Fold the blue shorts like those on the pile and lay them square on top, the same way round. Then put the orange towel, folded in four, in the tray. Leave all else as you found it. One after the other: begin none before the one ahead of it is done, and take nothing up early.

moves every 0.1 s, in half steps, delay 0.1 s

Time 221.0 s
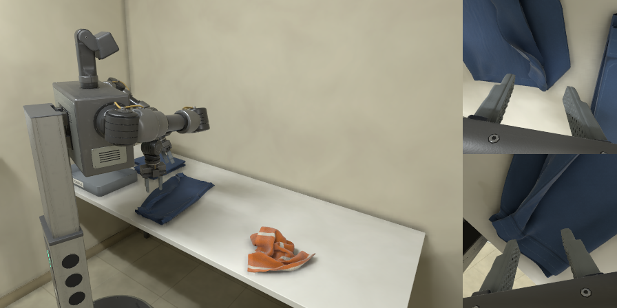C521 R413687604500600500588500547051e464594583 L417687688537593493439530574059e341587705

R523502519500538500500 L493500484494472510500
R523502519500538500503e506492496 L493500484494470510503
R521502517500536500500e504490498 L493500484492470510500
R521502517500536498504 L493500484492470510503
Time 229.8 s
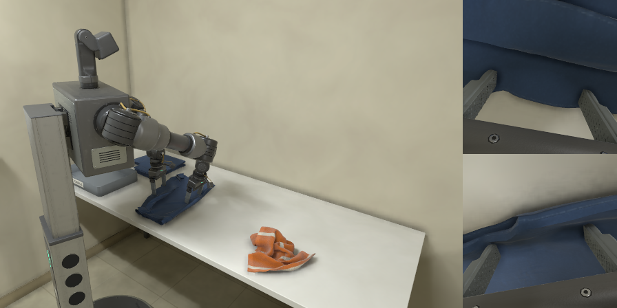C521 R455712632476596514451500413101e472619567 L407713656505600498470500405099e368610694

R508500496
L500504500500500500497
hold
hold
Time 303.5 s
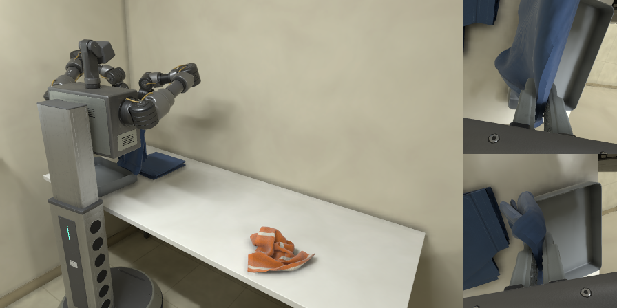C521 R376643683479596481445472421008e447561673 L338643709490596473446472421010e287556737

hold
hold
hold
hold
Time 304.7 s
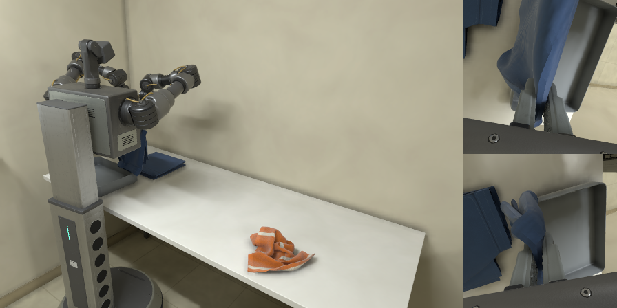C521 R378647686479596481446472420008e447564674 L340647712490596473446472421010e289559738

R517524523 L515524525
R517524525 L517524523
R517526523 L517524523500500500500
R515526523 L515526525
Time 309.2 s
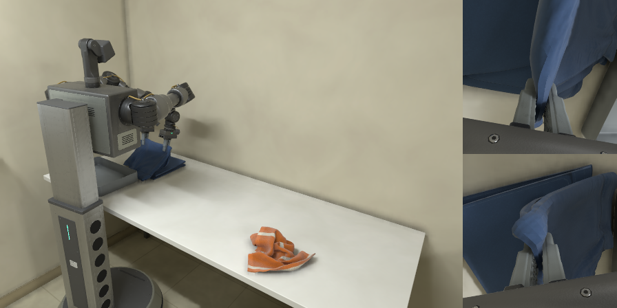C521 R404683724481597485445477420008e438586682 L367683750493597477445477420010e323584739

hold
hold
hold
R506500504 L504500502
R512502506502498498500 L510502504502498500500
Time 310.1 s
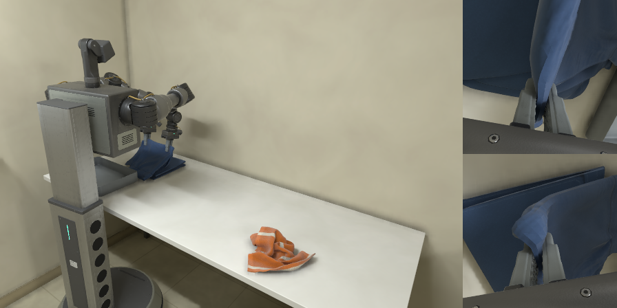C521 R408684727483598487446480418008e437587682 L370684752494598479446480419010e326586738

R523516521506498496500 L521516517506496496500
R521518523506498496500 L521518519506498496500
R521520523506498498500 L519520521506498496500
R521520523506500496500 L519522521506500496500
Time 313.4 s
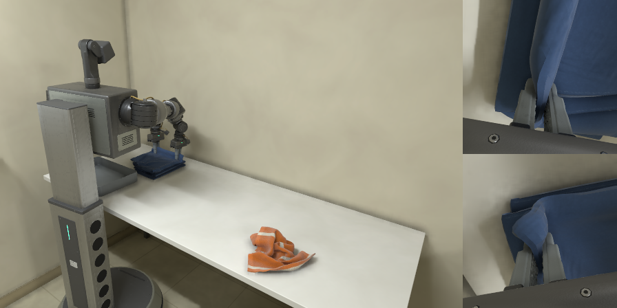C521 R420702741491600499446494416008e425607683 L382702766503600491446494416011e340606730

L502506502
hold
hold
R502502500502500498500 L500498502
R502496500502500498510 L500494502502500498510
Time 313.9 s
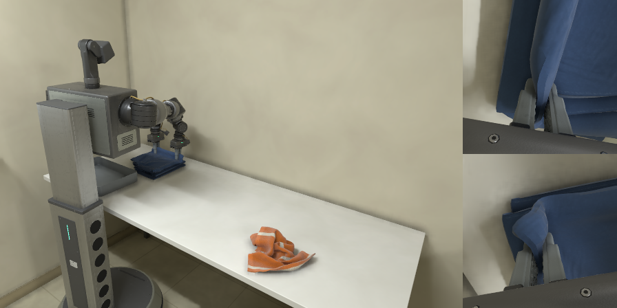C521 R420702742491600500446495416008e426607683 L382702766503600491446494416011e340606730

R502492502502500498506 L502490504504500498503
R502490504504500496528 L504488504504500496526
R504488506 L504488504504500496500
R506486508506500496530 L504488506504500496520
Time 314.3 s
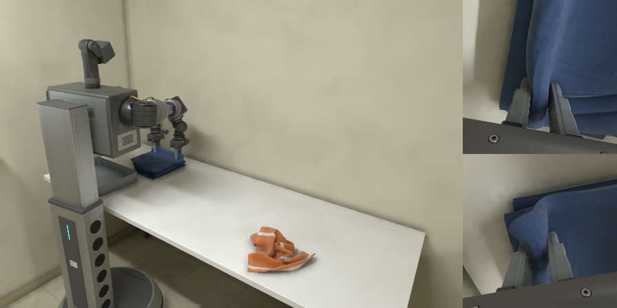C521 R420701742493600502446497416015e428604683 L382700767505600494446497416032e337603732

R508484512508500496500 L508484512506500496500
R511482516508500494514 L511482518508500494500
R515480521510500494500 L515480521510500494500
R515480523512500492500 L515480523512500492500
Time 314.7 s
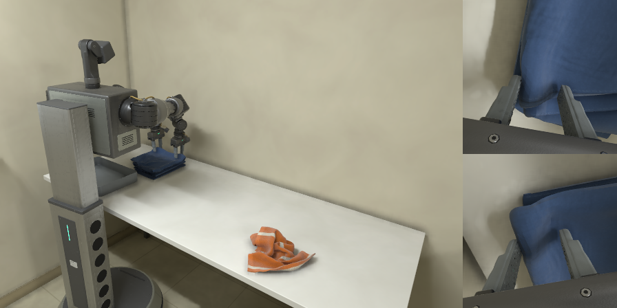C521 R422698744495600506446502416047e430602683 L384698769507600498446502416045e335601733

R515478521512500492500 L515478521512500492500
R511476518512500492500 L513476519512500492500
R508472512510500494500 L510472512510500494500
R504472506506500496500 L504472506506500496500
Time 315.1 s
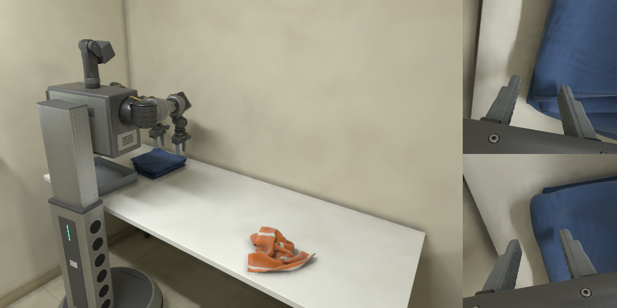C521 R425693749501599514446513417047e433598683 L387693773512599506446512417045e332598735

R500472500 L500472500
R498472496 L496472496
R496472492 L496470494
R494472490 L494472490
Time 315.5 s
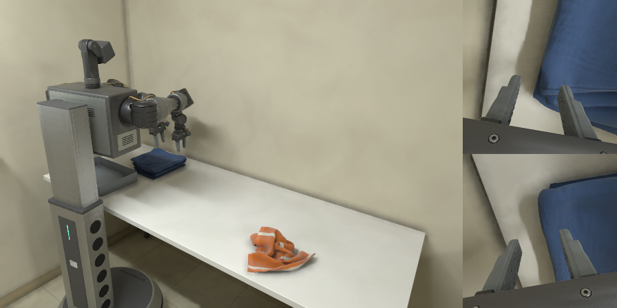C521 R425688749503598517447516417047e436594682 L387687774514599509446515417045e329594737

R493470486 L490470488
R489470484 L489470484
R487470481e512464494 L487470479
R485474479e512470494 L487472479
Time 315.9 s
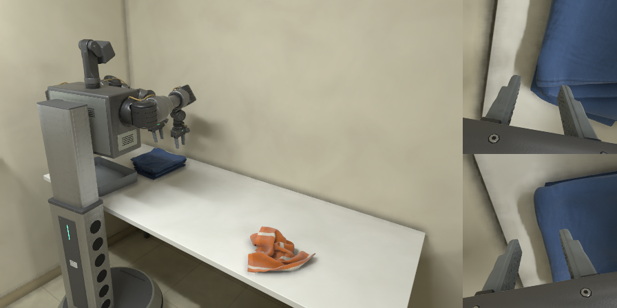C521 R423681747503598517447516417047e440588681 L385682771514599509446515417045e325589738

R489478482 L487480481
R491484486 L491486486
R496492492 L496492492
hold
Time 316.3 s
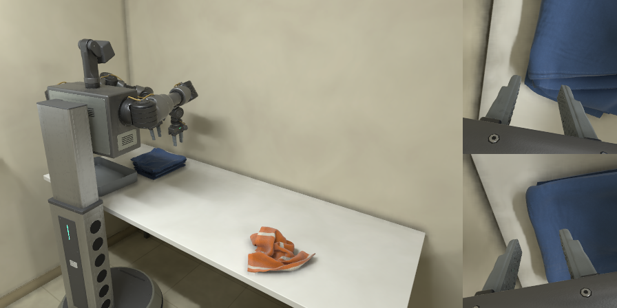C521 R421677743502598517447516417047e442583680 L383677767514599509446515417045e320585740

L498500500500500500500
hold
hold
R496494488498500500500 L490494494
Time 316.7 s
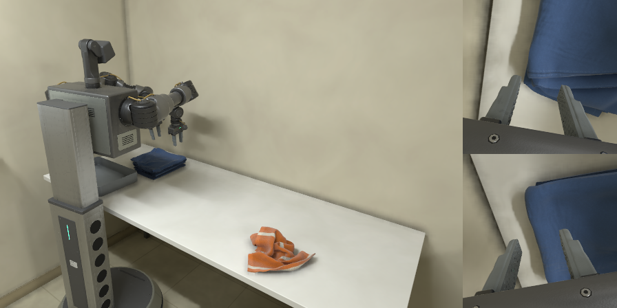C521 R421677743502598517447516417047e442583680 L382677767514599509446515417045e320585740

R495486474496500500496 L476486489498500502497
R492478460494502502500 L459478484496500506500
R488472447492502502493 L447472478496502508500
R484466439490502502500 L437464473496502508500e454460504
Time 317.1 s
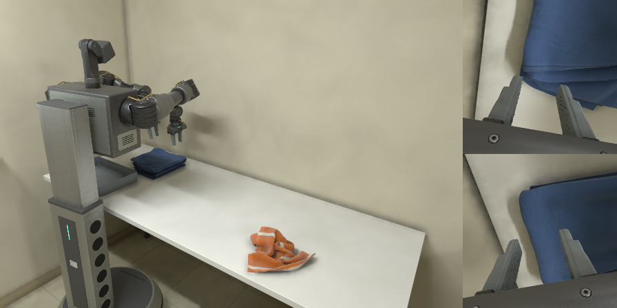C521 R420674738502599515446514417046e445581678 L378674766513599508446513417042e316583741

R485462431490502502497e525462483 L429462471494502508494
R485462429488502502500 L425460471494500510500
R485460429488502502500 L427460471494500510500
R485464433488502502500 L433464471494502510500
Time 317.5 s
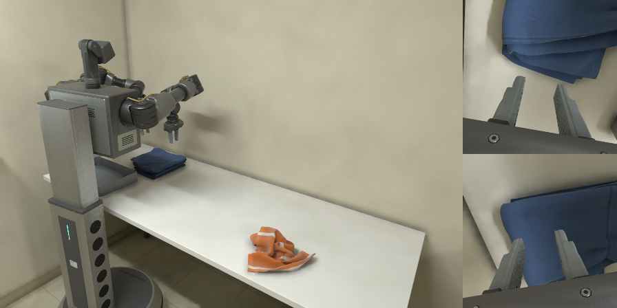C521 R417667725501600508445508417037e450574675 L364667760507600504444507417036e305575742

R486468441490502502496 L441470476494502508497
R490474454492502502500 L455476480494502508500
R493482468494500502500 L467482487
R497492482 L482490493
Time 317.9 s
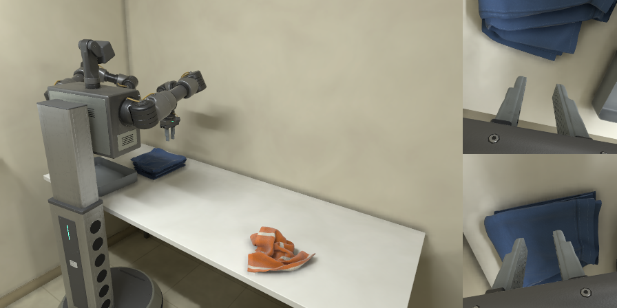C521 R413660713500600502444502417033e454569672 L352660755501600501443501418033e295570741

hold
L500500500
hold
hold
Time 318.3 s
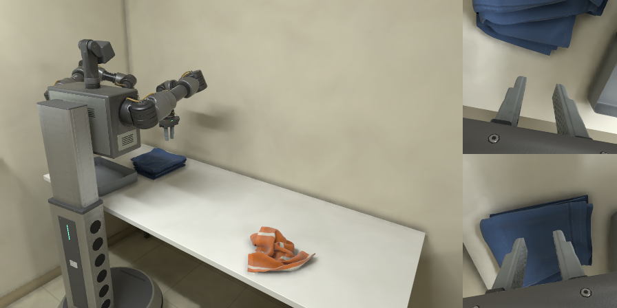C521 R413659711500600500444500417033e455568671 L349659754500600500443500418033e293569741

B497500497
B488500488
B476501473
R500496492 L500496492 B463501459
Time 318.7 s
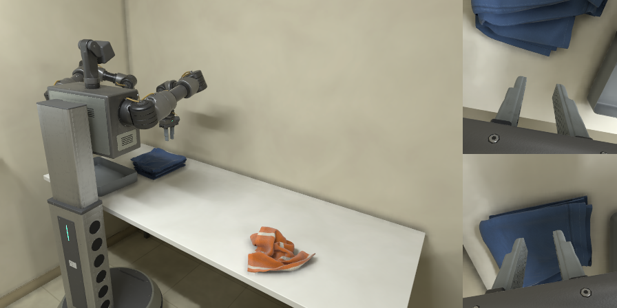C521 R413660709500600500443500418033e454568668 L350660754500600499442500418033e294569740

R502494488 L502492488 B452502447
R500494488502502500500 L502492488 B444503440
R500496494 B437504431
B433504429
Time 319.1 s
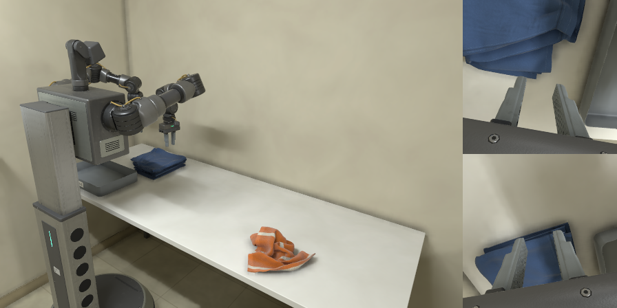C521 R419659676500600500429500429033e452568624 L365659730500600500429500429033e309569725

B434504430
B437504432
B441504436
B448503445
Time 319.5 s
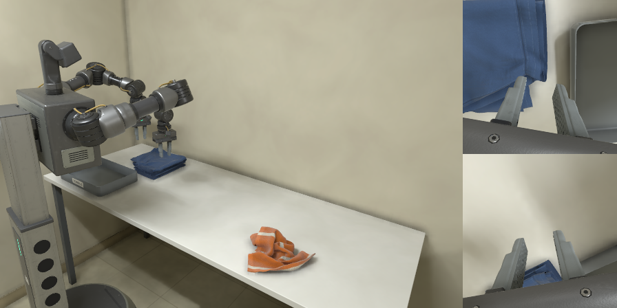C521 R418659636500600501416500445033e439568579 L375659700500600500416500445033e320569707

B458502457
R500502506 B470501469
L500504508 B483501482
R502504508 B495501493
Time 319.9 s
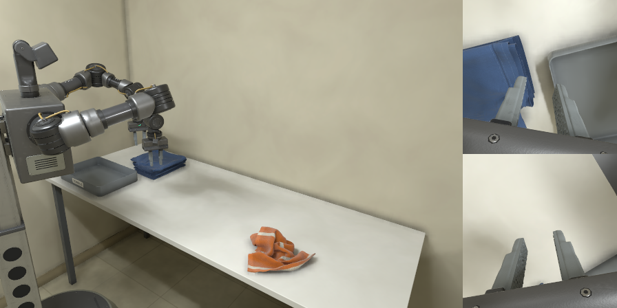C521 R413659614500600501411501455033e431568560 L378658682500600500411500455033e323569698

R504504508 L502504508 B500501493
B501501485
B500501475
L500496492 B500501467
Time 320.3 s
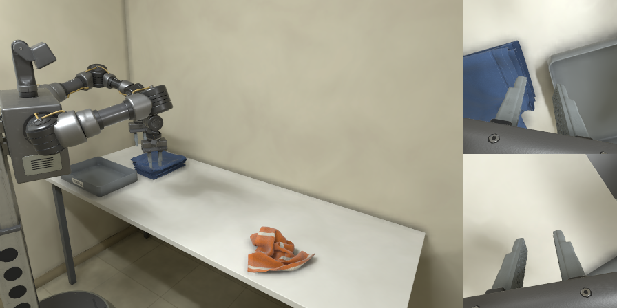C521 R413660612500600500410500457033e429568556 L380659681500600499409500457033e325569697

R500498492 B500501459
L502500496 B500501452
B500501445
R500500500 L502502500 B500501439
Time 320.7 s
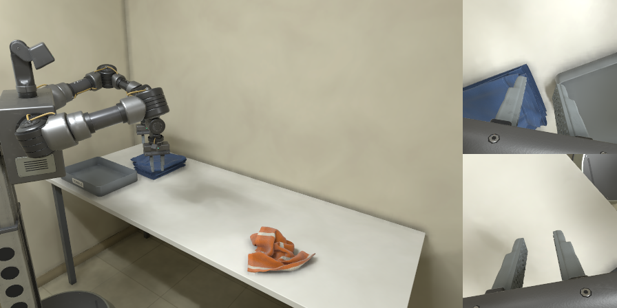C521 R419659597500600500405500468033e429568541 L394659670500600500405500468033e341569693

B500501433
L500498496 B500501428
B500501424
R500500498 B501501419
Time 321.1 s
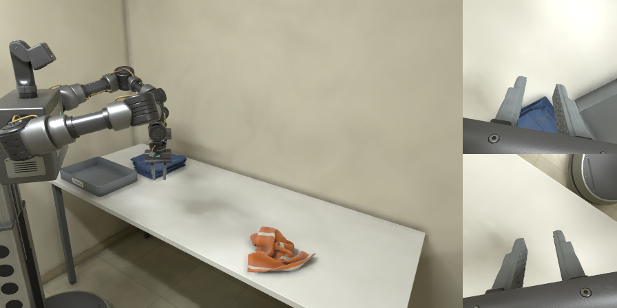C521 R425659574500600500401500486033e424568517 L414659650500600499401500486033e367569683

B501501417
B501501414
L500498498 B500501414
B500501414
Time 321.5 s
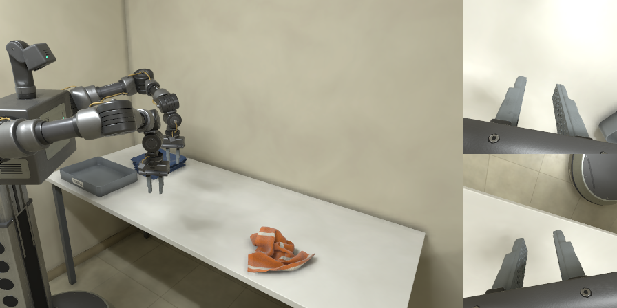C521 R426659539500600500401500513033e407568481 L436659616500600499401500514033e403569656

L498498498 B501501415
B501501417
B501501418
B501501422
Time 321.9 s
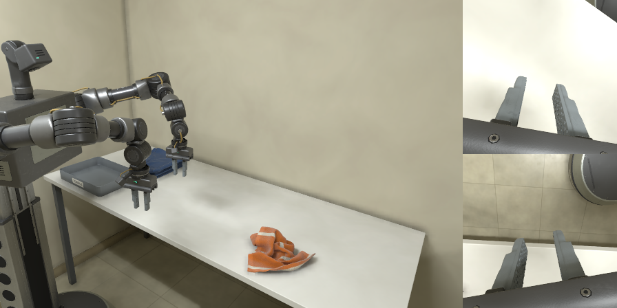C521 R418659508500600500407500537033e386568457 L447659580500600500407500538033e424569628

B501501426
L498498502 B501501429
B501501436
B501501443
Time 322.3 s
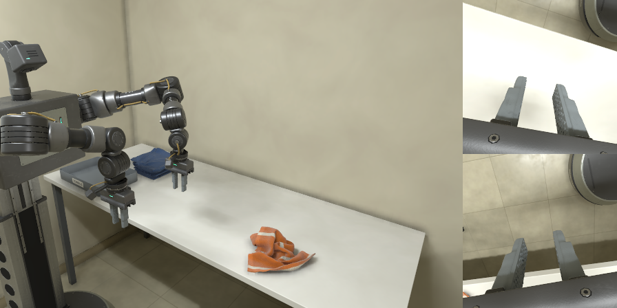C521 R407659487500600500416500554033e369568444 L449659551500600500416500555033e435569607

B500501449
B500501456
R500498502 L500500502 B501501465
L500500504 B501501473
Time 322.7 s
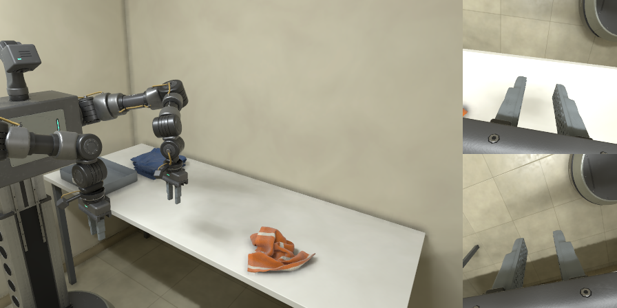C521 R396659471500600500425500566033e351568435 L447659528500600500426500567033e441569586

R504500504 B501501480
B501501489
L500500504 B502501498
B507501507
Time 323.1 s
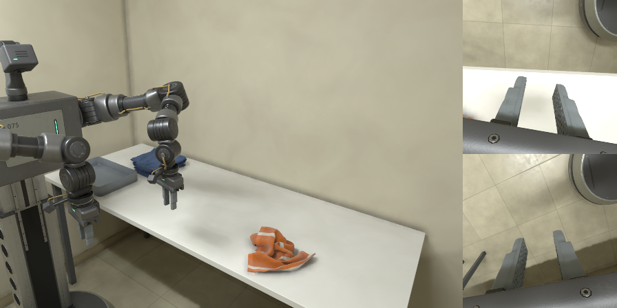C521 R391659465500600500429500571033e345568432 L445659520500600500430500571033e443569577

B516502516
B526502524
R510504500500498502500 B534502526
R508504498 L508504498 B541502531
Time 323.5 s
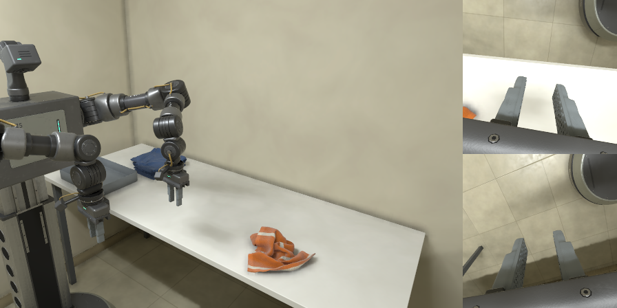C521 R401659469501600500425501566033e357568432 L451658527500600500425500566033e446569583

B548502540
B555502548
B559502554
R504500504 L504504504 B563503561
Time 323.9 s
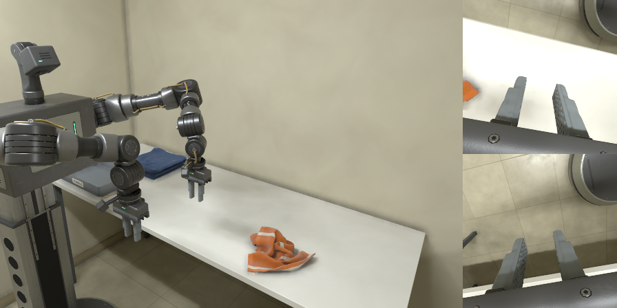C521 R428659472500600500416500555033e390568430 L471659537500600500417500556033e457569593

B566503566
R502500504 L500500504500498500500 B569504569
B568503569
B568504570
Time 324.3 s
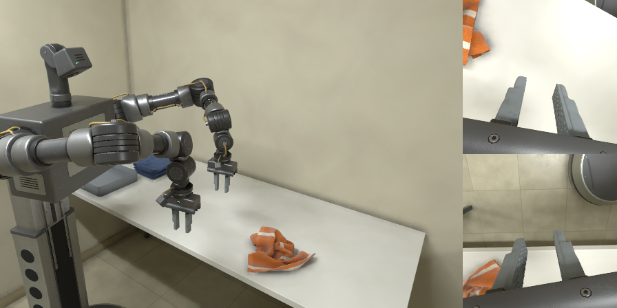C521 R471659488500600500406500534033e449568440 L498659561500600500406500535033e473569614

B566503568
B564503566
B559503561
B554503559
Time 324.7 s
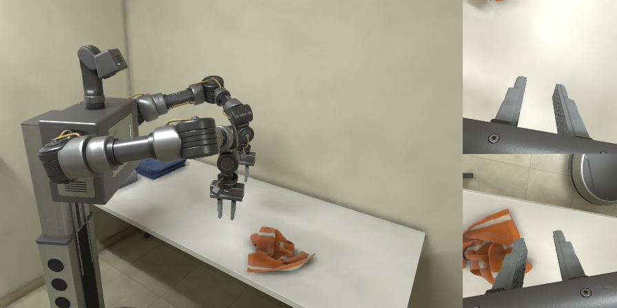C521 R501659507500600500402500518033e481568453 L515659582500600500402500518033e480569628

B547502551
L496498500 B541501542
B533501534
R496498496 B525501527
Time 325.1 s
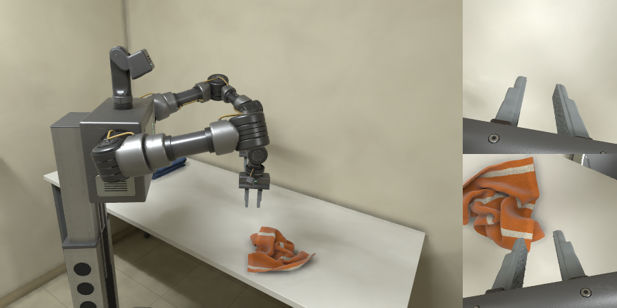C521 R524659527500600500400500502033e512568471 L525659604500600499400500502033e484569644

L498498496 B516500518
R496498496 L498496496500502500500
hold
hold
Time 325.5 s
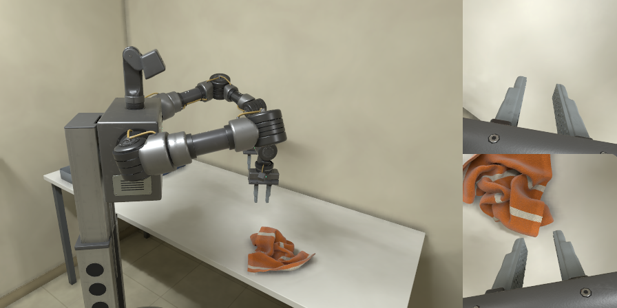C521 R531660535500600500400500497033e523569478 L529659612499600499400499498033e485569649

L496498498
hold
hold
hold
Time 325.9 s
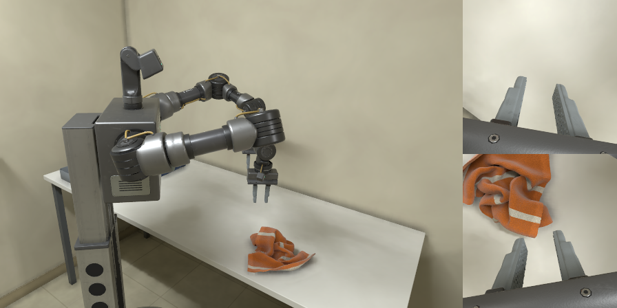C521 R530659535500600500400500497033e523569478 L528659611500600500400500498033e485569649

R498498498
hold
hold
hold
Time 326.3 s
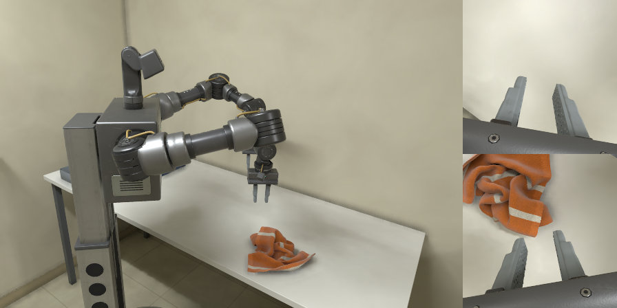C521 R530659535500600500400500497033e523568478 L528659612500600500400500498033e485569649

hold
hold
hold
hold
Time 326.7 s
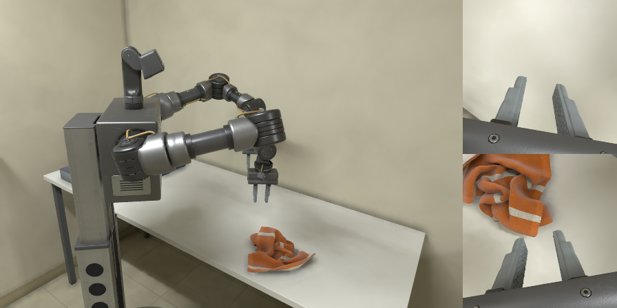C521 R530659535500600500400500497033e523568478 L528659612500600499400500498033e485569649

hold
hold
hold
hold
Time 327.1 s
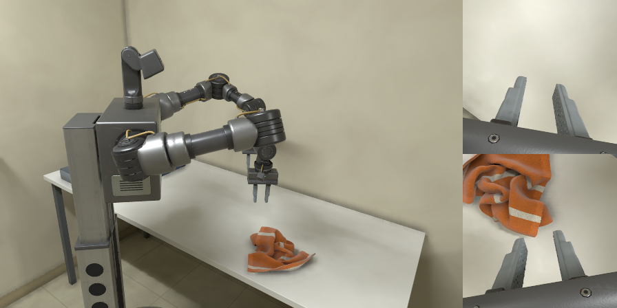C521 R530659535500600500400500497033e523568478 L528659612500600500400500498033e485569649

R504500490498502500503 L501502484496498498506
R511500478496502500508e496486498 L503504466492496498518
R519498465492504500500 L508506446488494496500
R526498457490504500509 L511506430486494495515
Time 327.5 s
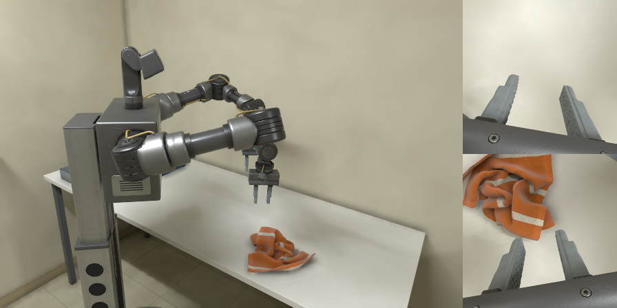C521 R532659532500600498400500498041e522567477 L528660607501600496400501496051e485570649

R532500447486506501500e496482494 L513508416482492493500
R534500441486506501506e494476500 L516510407480490493516
R537498439486508499500e494478498 L516510405478490491500
R534498441486508499505 L514510406478490491514
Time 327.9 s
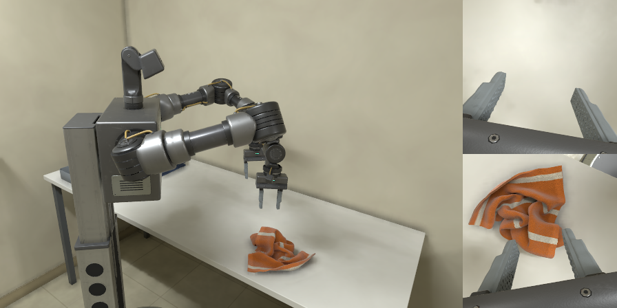C521 R539659520499599488400499502053e521563476 L531662588507598482401505488081e489576645

R532498443486506499500 L514508412480490491500
R528500451488504500503 L511508422482492493506
R522500463490504500500 L509506438486494495500
R515500473492504500500 L508504456490494498500e508510488
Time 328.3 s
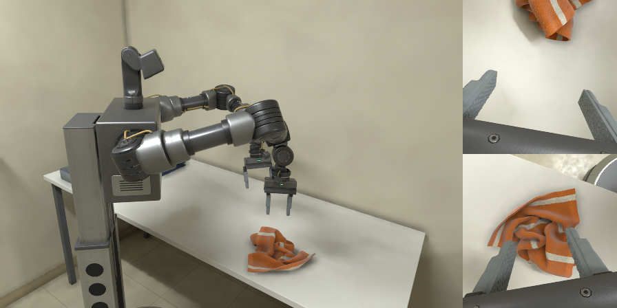C521 R544659510498598480400500506061e521562475 L533663573512595472402507482099e492580642

R507498486 L505502476494496498500
hold
hold
R500500500
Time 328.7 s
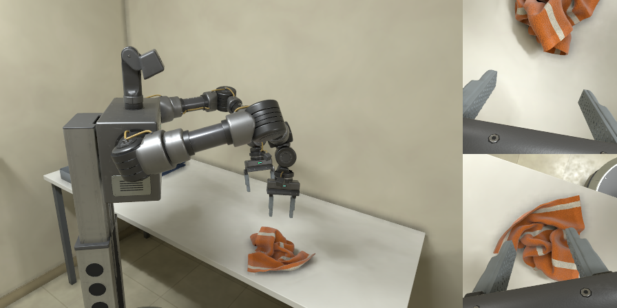C521 R546659507498598478400500507061e521562475 L534664568514594469402508480099e493582640

hold
hold
hold
B499500494
B498500483
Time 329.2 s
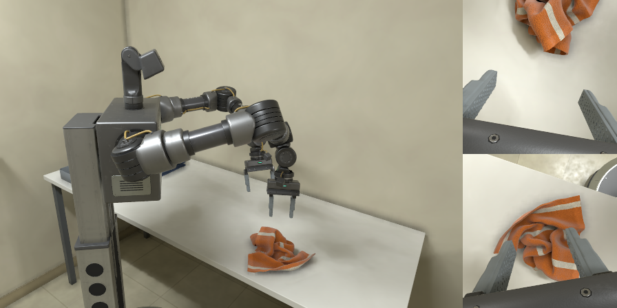C521 R546659507498597478400500508061e521563475 L534664568514594469402508480099e493582640

B497500469
R498500494 B495500458
L500500494 B494500447
L498498494 B493500438
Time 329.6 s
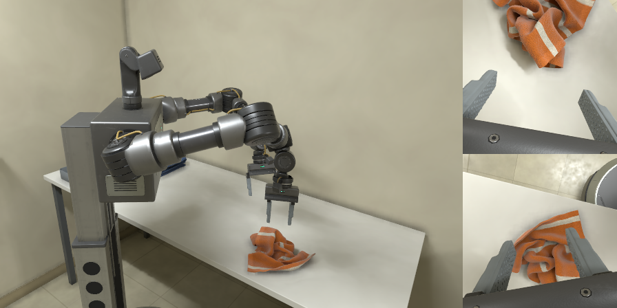C521 R542659494496597478401500517061e516563466 L536664556511594467401508489099e500582633

R498498498 L498498496500502500500 B492501430
B491501424
B490501421
R498500498 B490501420
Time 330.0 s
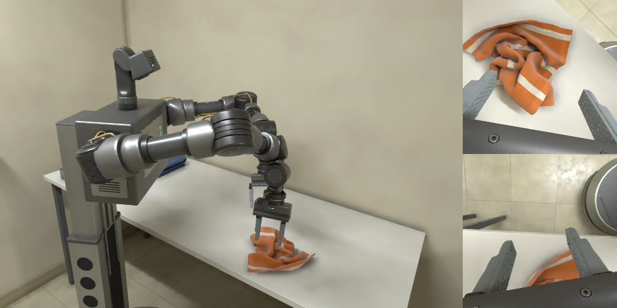C521 R528659465492597479407500537061e498562444 L535664527503594466401507511099e515582611

B490501420
B491501423
B492501427
B493501433
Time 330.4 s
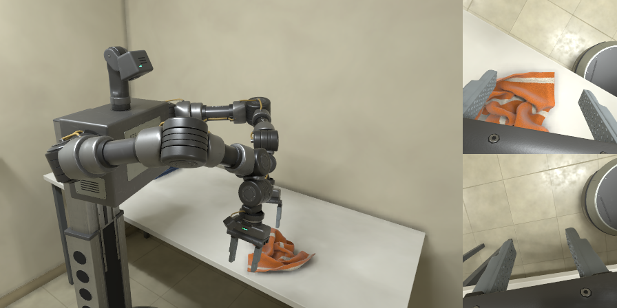C521 R506659438487598482418500557061e472562425 L527664497496594466406508533099e527582583

B493500443
R502500502 B494500452
R502498504 B495500463
R502498504 L502500504 B497500474
